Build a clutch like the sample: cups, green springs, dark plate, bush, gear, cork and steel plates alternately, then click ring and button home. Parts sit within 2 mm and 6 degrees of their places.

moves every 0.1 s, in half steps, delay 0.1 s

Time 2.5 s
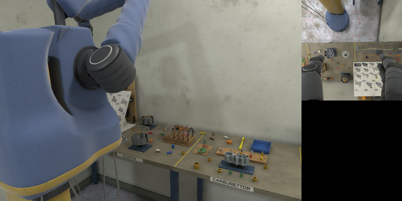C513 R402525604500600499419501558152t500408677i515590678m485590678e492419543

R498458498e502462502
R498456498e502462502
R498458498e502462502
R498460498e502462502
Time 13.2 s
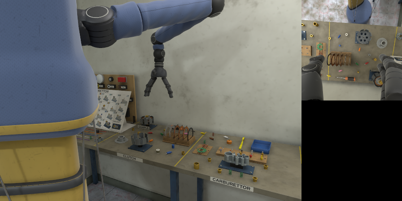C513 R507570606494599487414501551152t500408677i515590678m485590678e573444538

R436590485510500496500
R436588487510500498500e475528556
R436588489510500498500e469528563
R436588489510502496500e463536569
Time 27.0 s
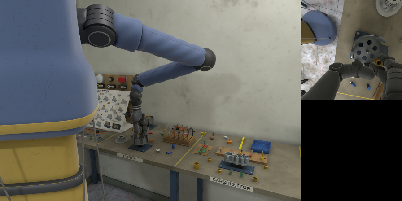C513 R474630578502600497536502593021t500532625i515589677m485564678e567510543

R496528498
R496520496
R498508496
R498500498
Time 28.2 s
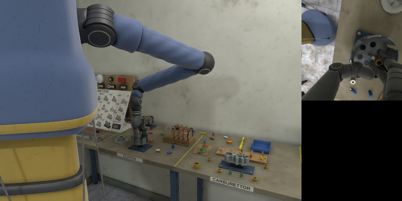C513 R473637578502600497536502593021t500532625i515589677m485564678e565514543

Rt500499498i500497501m500501500
Rt500499499i500495502m500502501
Ri500492503
R498496498t500500501i500490503m500506501
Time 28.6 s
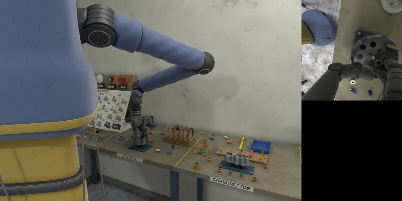C513 R474637578502600497536502593021t500532624i515589677m485562678e566514543

Rt500501502i500488504m500509500
R498498498t500500501i500488504m500512499
hold
R500500498
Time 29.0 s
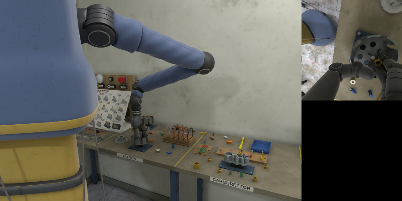C513 R474637578502600497536502593020t500532626i515588678m485562680e566514543

R500502500
R500502500
R498498498t500499498i500499500m500504498
Rt500500498i500498500m500506496
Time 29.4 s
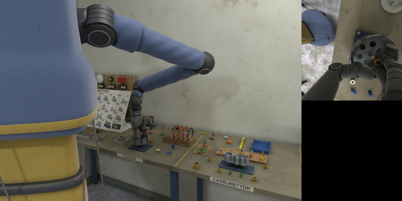C513 R474637579502600498536502593020t500532625i515587678m485562680e566514543

Rt500500499i500497500m500509495
Ri500494502m500511496
Rt500500502i500491503m500513498
Ri500488504m500512500
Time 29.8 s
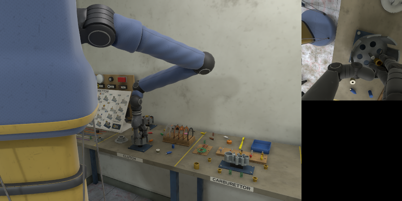C513 R474638579502600497536502593022t500532624i515590676m485563676e566514543

Ri500499500m500502503
Rt500499497i500504498m500495504
Ri500509497m500491505
Ri500512495m500488503
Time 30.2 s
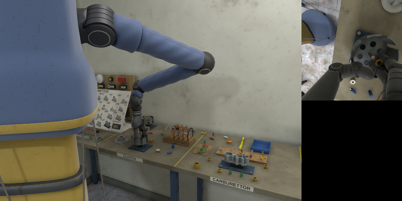C513 R474637578502600497536502593023t500531625i515591676m485563679e566514543

Ri500505498m500486501
Ri500500499m500489498
Rt500501501i500499500m500497497
Ri500497500m500506495
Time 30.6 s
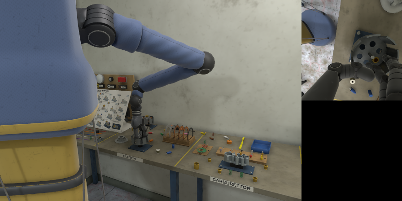C513 R474637579502600498536501593021t500530622i515597674m485552680e566514543

Rt500501502i500498501m500510495
Rt500501502i500500501m500507498
Rt500501502i500501501m500503501
Rt500500501m500499503
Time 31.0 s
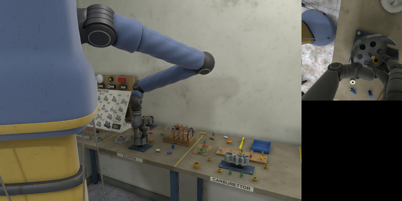C513 R474637579502600497536502593023t500532624i515595674m485559675e566514543

Rt500499497i500500501
R498490498
R498462498
R496434500
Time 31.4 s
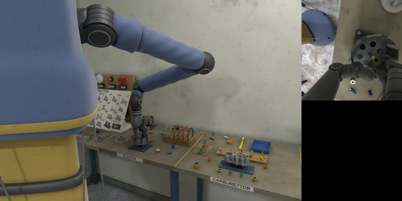C513 R474637579502600497536502593024t500531622i515596675m485559678e566514543

R496418510500498500500
R494420526498492500500t500500501
R493448552498480498500
R493480576498468498500t500500502
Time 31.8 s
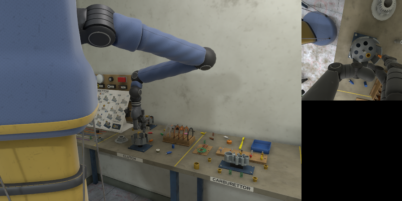C513 R473621581501600498533502594024t500531622i515596675m485559678e567508544

R492498590500464500500t500501502e475502542
R490502596500464500500t500501503e473502546
R492502594500464498500t500501501e469506547
R492500596502464498500t500499498e465508547
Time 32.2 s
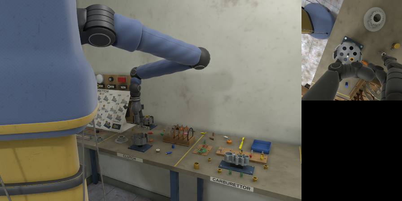C513 R472620600502600497508503600023t500532625i515596675m485559678e561509554

R490500598502466500500t500499497e465506545
R490502600502466500500t500499497e463506547
R492502600502466498500e463504547
R492500596502466498500t500499500e461488553
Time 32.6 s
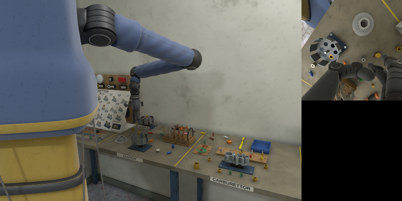C513 R470621622502600497482503598024t500531622i515596675m485559678e553510565

R490500598502466500500t500500501e459460563
R488502600502466500500e453440573
R492504600502466498500t500501502e449452567
R494514590502468498500t500501502e451482551
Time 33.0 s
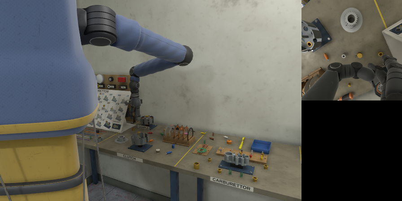C513 R468623645503600498457503590024t500531623i515596676m485559678e542502580

R495546560502480500500t500501503e457516533
R496572528504492500500t500500501e468538515
R496574506t500499498e476544506
R498558498t500499497e484534502
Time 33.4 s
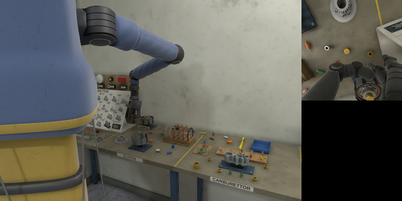C513 R467632659503600498443503582023t500532625i515596675m485559678e533503588

R496532494t500499497
hold
hold
R500498496500500500500t500500501
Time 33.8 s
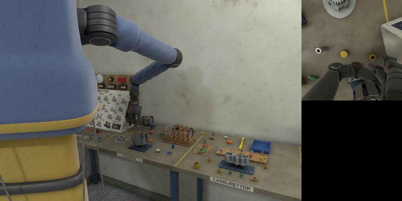C513 R467640659503600500443502582024t500531622i515596676m485559678e531507589

R500498498
Rt500501502
Rt500501502
R496500496t500501503
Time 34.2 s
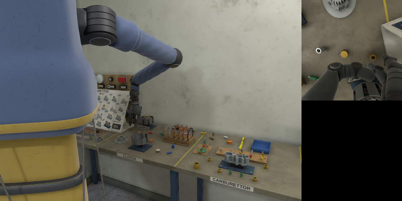C513 R467641659503600500443502582023t500531623i515596676m485559678e531507589

R496504494t500500501
R498508492t500499498
R498508494t500499497
R498508494t500499497
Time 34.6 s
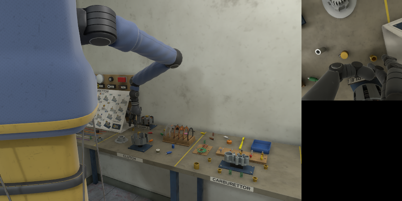C513 R467642659503600500443502582023t500532624i515596676m485559678e531508588

R498506494
R498506494t500499500
R498506496t500500501
R498508498
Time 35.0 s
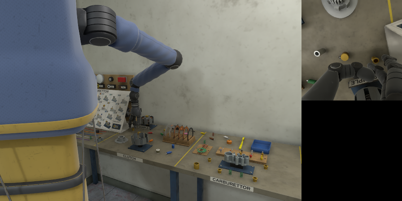C513 R467644658503600500443502582024t500531622i515596676m485559678e530509588

R498508498t500501502
R498508498t500501502
R498508498t500501503
R498506498t500501501
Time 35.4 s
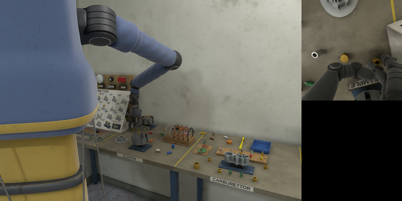C513 R467647658503600500443502582023t500531624i515596676m485559678e530511588

Rt500499498
R498498500t500499497
R498498500t500499497
R498500500
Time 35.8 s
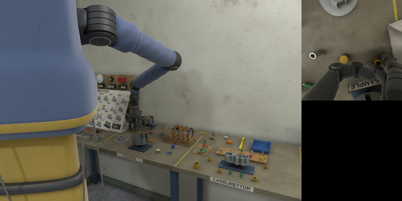C513 R467648658503600500443502582024t500531623i515596676m485559678e529511588

R498500500
R498500500t500500501
hold
R500498500t500500502
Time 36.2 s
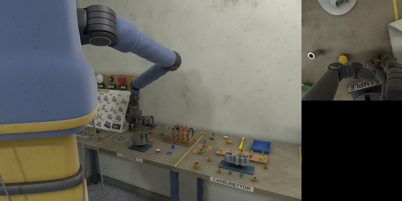C513 R467649658503600500443502582024t500531622i515596676m485559678e529512588

R500500500t500501502
Rt500501503
R498496496t500501501
Rt500499498m500501500
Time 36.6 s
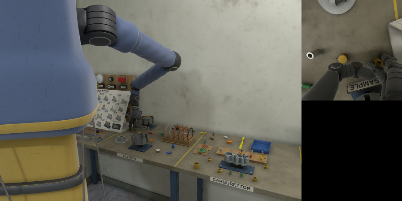C513 R467649659503600500443502582023t500532625i515596676m485558678e529512588

Rt500499497
hold
hold
hold
R498494496
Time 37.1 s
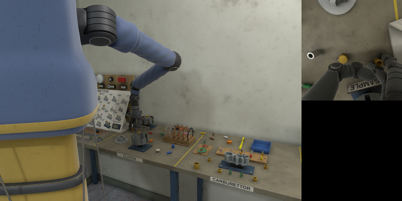C513 R467649658503600500443502582024t500531622i515596676m485559678e529512588

Rt500500501
R498494496t500500502
Rt500501502
Rt500501502
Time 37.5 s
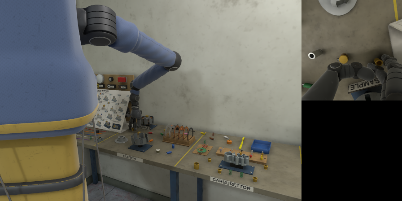C513 R467648658503600500443502582024t500531624i515596676m485559678e529512588

hold
Rt500499498i500493503m500506500
Rt500499497i500491503
Ri500492502
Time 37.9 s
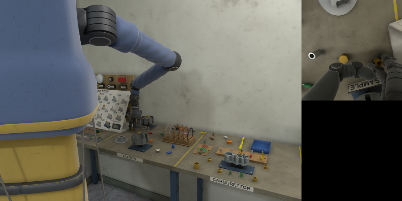C513 R467648658503600500443502582023t500532624i515593677m485562678e529512588

Ri500493501m500504500
Ri500493501m500506499
Rt500500501i500491502m500508499
Ri500491501m500508498
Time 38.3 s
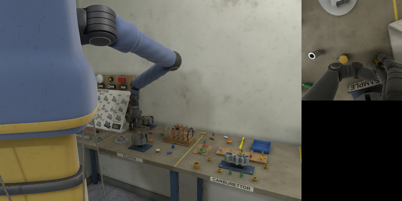C513 R467648658503600500443502582021t500531622i515586678m485565678e529512588

Rt500500502i500494502m500505499
Rt500501502i500502500m500499500
Rt500501502i500506499m500495501
Ri500506499
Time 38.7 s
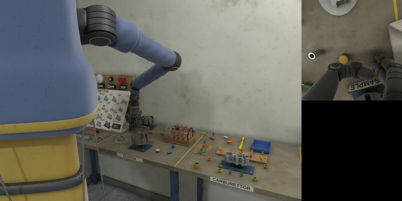C513 R467648658503600500443502582021t500532624i515581679m485569677e529512588

Rt500499497
Rm500498501
Ri500501500
Ri500508498m500493500
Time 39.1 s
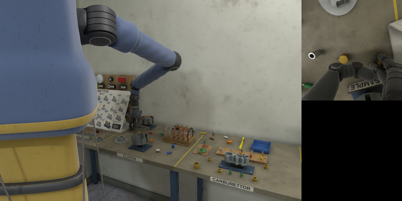C513 R467648658503600500443502582022t500531622i515586678m485565678e529512588

Ri500508498
Rt500500501i500507498
hold
Rt500501502
Rt500501502
Rt500501503i500501500
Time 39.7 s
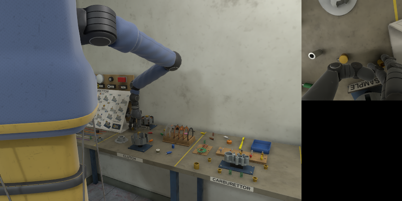C513 R467648658503600500443502582023t500531623i515595676m485559678e529512588

Rt500500501
Rt500499497
hold
hold
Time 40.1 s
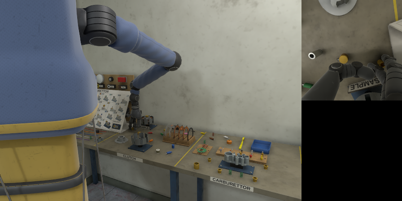C513 R467648658503600500443502582023t500532624i515596676m485559678e529512588

R498480498
R500462498
R500460498t500500501
R500468498
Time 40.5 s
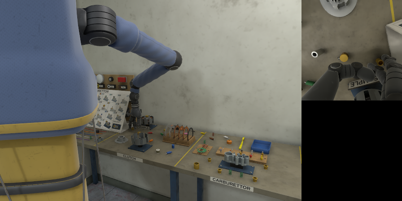C513 R467645658503600500443502582024t500531622i515596676m485559678e530510588

R498480498t500501502
Rt500501502
R498496500t500501503
Rt500500501
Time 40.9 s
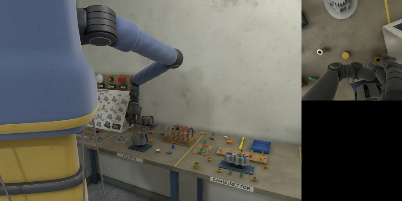C513 R467641658503600500443502582023t500532624i515596676m485559678e531508588

Rt500499498
Rt500499496
R496498498
R496502502
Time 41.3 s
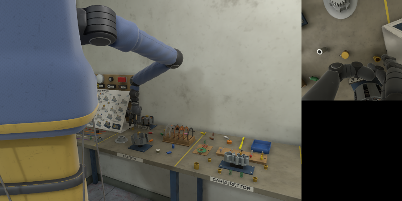C513 R467641658503600500443502582024t500531623i515596676m485559678e531508588

R496506504t500500501
R496506504
R496506502t500500502
R496506504
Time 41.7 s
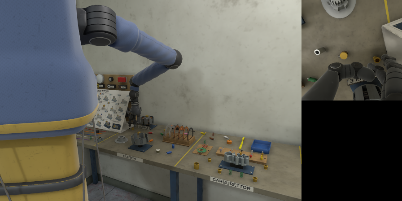C513 R466642659503600500443502582024t500531622i515596676m485559678e530509588

R496506504t500501502
R496504502t500501502
R496506502
R496506502t500499498
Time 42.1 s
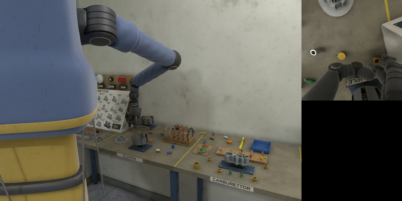C513 R466644660503600500443502582023t500532625i515596676m485559678e529510589

R496506500t500499497
R498508500
R498508498
R498508498
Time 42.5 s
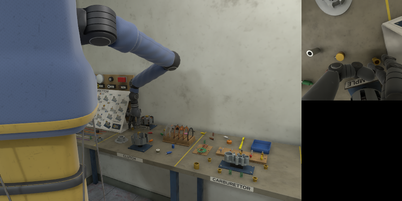C513 R465646661503600500443502582024t500531622i515596676m485559678e527512590

R498504498
R500502500t500500501
R500500500t500500502
R498500500
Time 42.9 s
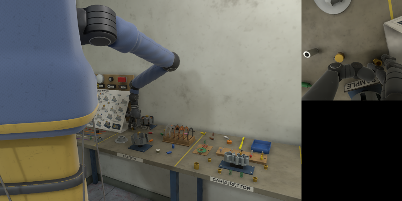C513 R466648661503600500443502582024t500531622i515596676m485559678e527513590

Rt500501502
R498498500t500501501
R500500500t500499498
R500500500t500499497
